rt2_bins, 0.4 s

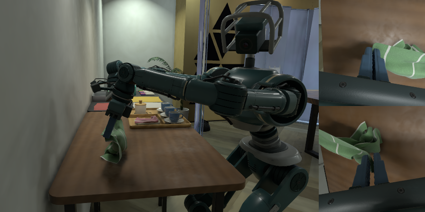R 587 -71 934, 9 44 -89, 22 -88 -41, 9. L 627 123 929, 34 -10 -93, -27 -96 0, 2. Base. Camera 678 895 1185, -27 -94 -21, -96 27 2

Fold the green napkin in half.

0 126 128 134 128 130 130 244 125 127 134 128 128 128 255 128 128 128
